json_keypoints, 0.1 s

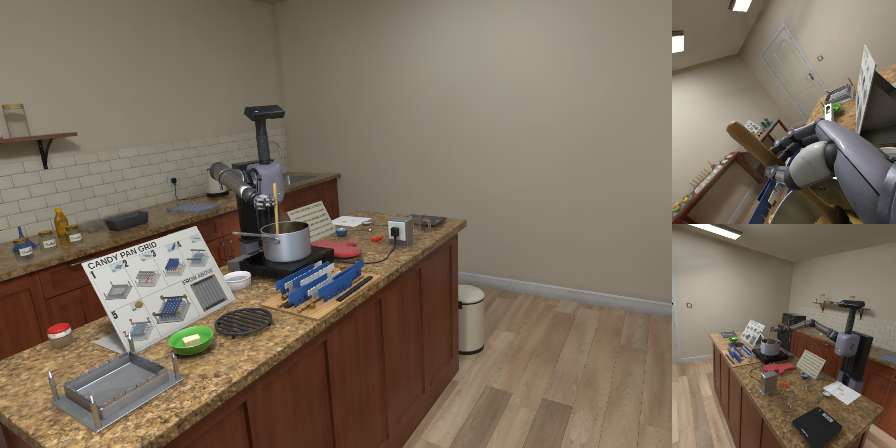R 742 -323 295, 86 50 -5, 50 -86 -4, 10, tips 11 24 105, 22 45 105, 5 47 105, -9 37 46. Base. Camera 2352 -1130 657, -80 54 -26, 58 81 -8
{"arm": {"points": [638.6, -383.4, 301.4, 734.5, -310.0, 295.7, 749.5, -335.7, 294.6], "thumb": [11.3, 23.9, 104.9], "index": [21.9, 45.2, 104.8], "middle": [5.2, 47.3, 105.4], "ring": [-8.5, 36.7, 46.5]}, "base": [0.0, 0.0, 0.000]}

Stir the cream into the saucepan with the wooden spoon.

{"arm": {"points": [628.1, -334.6, 302.4, 726.6, -265.6, 296.4, 736.6, -282.8, 295.7], "thumb": [15.1, 52.1, 92.9], "index": [17.6, 34.6, 99.5], "middle": [4.3, 34.7, 98.8], "ring": [-8.5, 36.7, 46.4]}, "base": [0.0, -0.2, 0.000]}
